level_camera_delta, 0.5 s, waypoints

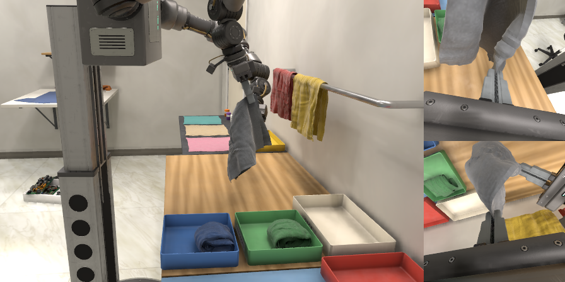R 124 181 1114, 37 93 3, -5 -1 100, 3. L 117 315 1204, -29 62 -72, -93 -2 36, 3. Base. Camera 537, 0 28 96, 100 -1 0

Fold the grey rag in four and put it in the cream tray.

R498509491501542504497 L511492504509504482497 B500500500
